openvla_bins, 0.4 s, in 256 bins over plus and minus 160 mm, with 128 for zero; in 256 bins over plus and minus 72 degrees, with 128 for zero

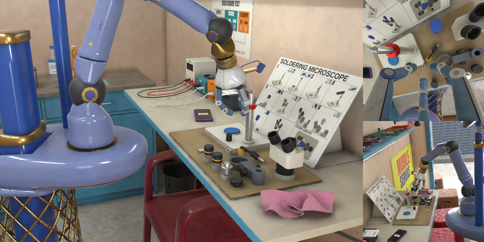R 171 -36 1149, 28 82 50, -50 57 -66, 32, tips 0 -24 147, 21 12 147, -20 12 147. Base. Camera 507, -1 -95 -32

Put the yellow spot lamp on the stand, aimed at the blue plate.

131 191 151 128 128 128 57 128 128 128 128 128 128 128 128 128 128 128 128
